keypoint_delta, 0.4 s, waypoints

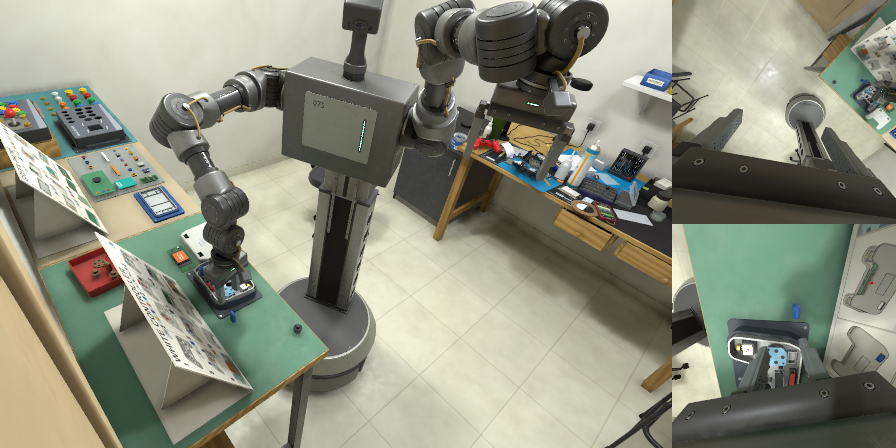R -187 849 703, 0 100 0, -54 0 -84, 42. L 318 297 567, 0 100 0, -93 0 37, 110. Camera 914, 8 63 77, 99 -12 0

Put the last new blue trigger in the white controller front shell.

R520500456513501488486501511 L500500499
